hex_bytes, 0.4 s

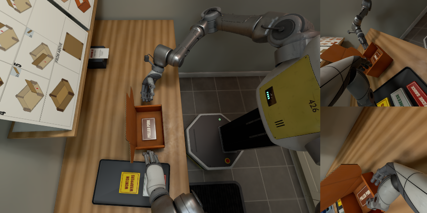R -45 706 302, -2 23 -97, -52 83 20, 47, tips 13 19 134, 25 82 136, 6 82 136, -11 83 132. L -24 692 -49, -33 94 0, 6 2 -100, 104, tips 8 20 128, 25 -124 127, 7 -126 127, -12 -125 124. Base. Camera 814, 3 94 34, 100 -3 0

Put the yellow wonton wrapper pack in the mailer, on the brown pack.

8007FD8058008008008CD800800800800800800800800800800800800693A5586C80792389500080A7AA8237FF84B84080084982F80184782C800800800
